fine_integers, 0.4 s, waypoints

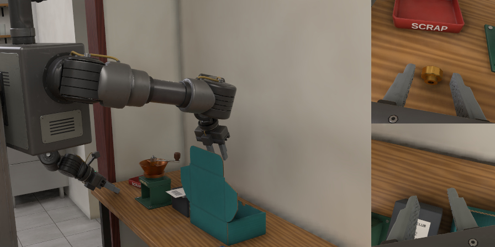R 669 -133 198, 41 9 -91, 20 -98 0, 40. L 499 288 25, 77 -21 -60, -26 -97 0, 50. Base. Camera -558 -1293 664, 67 72 -20, 73 -68 -4
66911,-13267,19766,-30089,-3006,-6680,4041,49946,28804,2457,26832,-3525,13438,5005,0,0,0

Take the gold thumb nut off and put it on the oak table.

66932,-13269,19758,-30086,-3005,-6675,4041,50837,28620,3339,29647,-3921,7233,5005,-6,0,3
